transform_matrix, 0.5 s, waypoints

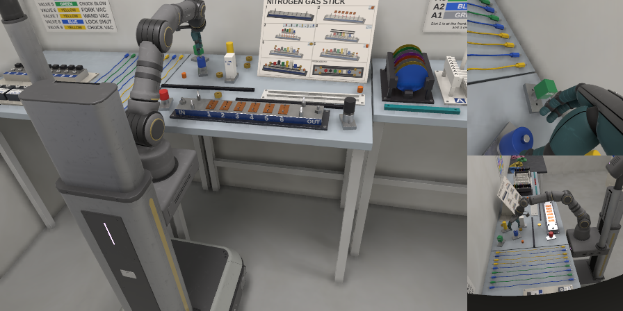R 617 30 958, 0 0 -100, 93 37 0, 49, tips 13 9 105, 18 70 105, 3 70 105. Base. Camera -701 -547 1509, 74 27 -62, 27 -96 -9
matrix: -0.365 0.931 -0.004 0.617 0.931 0.365 0.001 0.030 0.002 -0.004 -1.000 0.958; gripper: 0.049; thumb: 0.013 0.009 0.105; index: 0.018 0.070 0.105; middle: 0.003 0.070 0.105
base: 0.000 0.000 0.000

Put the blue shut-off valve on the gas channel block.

matrix: -0.375 0.927 -0.004 0.619 0.927 0.375 -0.001 0.027 0.000 -0.004 -1.000 0.911; thumb: 0.013 0.008 0.105; middle: 0.003 0.070 0.106
